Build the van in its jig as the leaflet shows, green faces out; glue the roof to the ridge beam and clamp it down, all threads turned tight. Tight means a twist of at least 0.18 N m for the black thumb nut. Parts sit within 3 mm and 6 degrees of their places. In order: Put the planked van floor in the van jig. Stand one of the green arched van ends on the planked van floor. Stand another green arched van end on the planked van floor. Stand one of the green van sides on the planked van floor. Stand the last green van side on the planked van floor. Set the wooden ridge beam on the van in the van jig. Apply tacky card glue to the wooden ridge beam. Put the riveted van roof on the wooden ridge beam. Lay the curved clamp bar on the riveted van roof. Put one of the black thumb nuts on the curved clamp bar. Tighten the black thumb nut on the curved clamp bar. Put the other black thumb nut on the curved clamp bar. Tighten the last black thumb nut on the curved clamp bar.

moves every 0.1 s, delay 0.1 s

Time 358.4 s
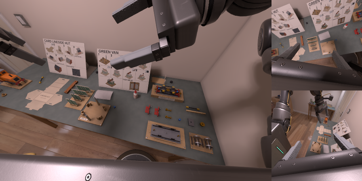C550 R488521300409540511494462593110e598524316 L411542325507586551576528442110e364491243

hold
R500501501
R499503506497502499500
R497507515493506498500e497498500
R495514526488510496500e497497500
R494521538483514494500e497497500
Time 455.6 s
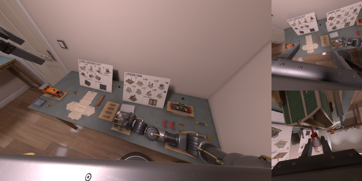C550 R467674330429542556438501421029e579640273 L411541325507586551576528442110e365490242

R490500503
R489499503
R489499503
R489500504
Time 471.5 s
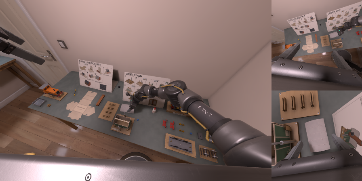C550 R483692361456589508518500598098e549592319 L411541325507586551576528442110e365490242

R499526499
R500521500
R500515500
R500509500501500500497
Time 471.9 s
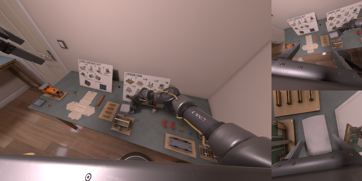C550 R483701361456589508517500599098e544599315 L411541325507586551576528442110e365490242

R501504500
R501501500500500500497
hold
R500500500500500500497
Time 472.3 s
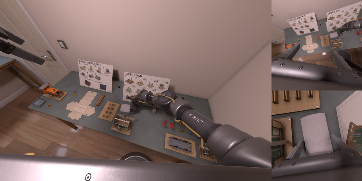C550 R483703361456589508517499599093e541601313 L411541325507586551576528442110e365490242

hold
R500500500500500500497
hold
R500500500500500500497
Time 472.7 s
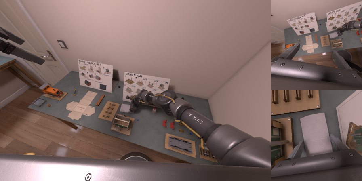C550 R483703361456589508517499599087e542601313 L411541325507586551576528442110e365490242

hold
hold
hold
hold
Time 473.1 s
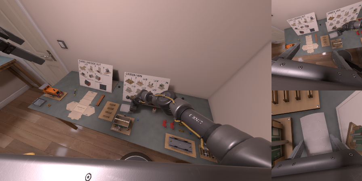C550 R483703361456589508517499599084e541601313 L411541325507586551576528442110e365490242

R500499500500500500497
R500499500500500500496
R501500500500500500509
R501500499500500500497
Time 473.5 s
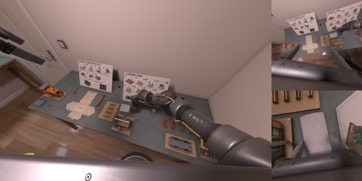C550 R483703361456589508517499599082e541601313 L411541325507586551576528442110e365490242

hold
R500500500
R500500501500500500496
R500500500500500500509
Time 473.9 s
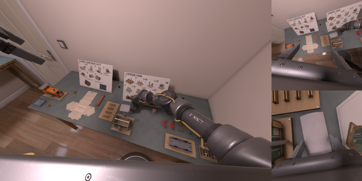C550 R483703361456589508517499599081e542601313 L411541325507586551576528442110e365490242

R500500500500500500497
R500500500500500500496
R500500500500500500509
R500499499
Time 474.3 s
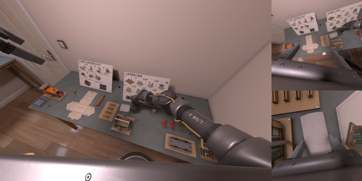C550 R483703361456589508517499599079e541601313 L411541325507586551576528442110e365490242

R500492499500500500497
R500482500e517487511
R501469500
R500459498500501500509
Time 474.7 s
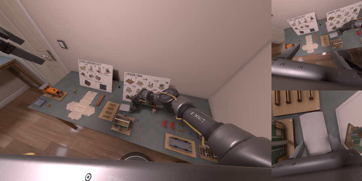C550 R483700361456589508517499599078e545598315 L411541325507586551576528442110e365490242

R500449493
R498444487499501500497
R496446476499501500509
R494454465499502500500
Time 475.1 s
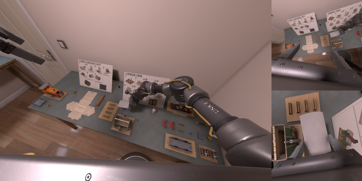C550 R482680358456589509519499598078e557584323 L411541325507586551576528442110e365490242

R492473453500503500500
R490493445500504500500
R490513444499504500500
R491523448499504500500
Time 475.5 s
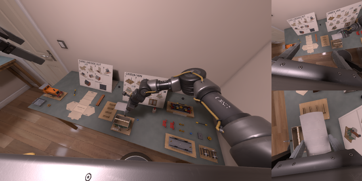C550 R479668341457589512523498597078e564577326 L411541325507586551576528442110e365490242

R493525459499503500500
R495521471500502500500
R498513483
R499507492
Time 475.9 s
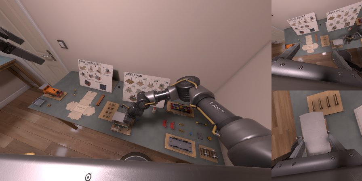C550 R476678323457589513527499596078e562588322 L411541325507586551576528442110e365490242

hold
hold
hold
hold
hold
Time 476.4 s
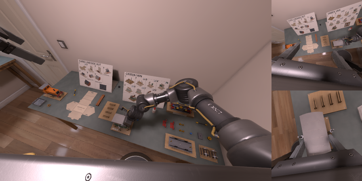C550 R476679321457589513527499596078e562588322 L411541325507586551576528442110e365490242

hold
R500500500501501500500
R501501500506501499500
R501503500511501498500
R501503500509501498500
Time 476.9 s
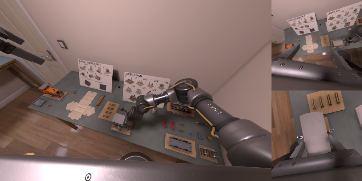C550 R476679322458589518528494596078e561589322 L411541325507586551576528442110e365490242

R500501500505501499500
hold
hold
hold
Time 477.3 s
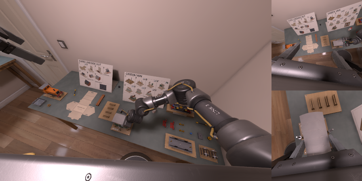C550 R476680322460588524529487595078e560590321 L411541325507586551576528442110e365490242

hold
hold
R499502498501499499500
R499505497501499498500
R499508497501500498500
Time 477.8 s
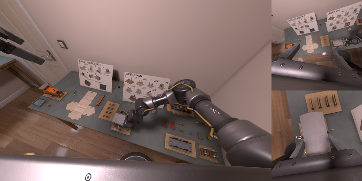C550 R476680322460588525529487595078e559590321 L411541325507586551576528442110e365490242

R500509499
R500507500
R501505501
R501505501
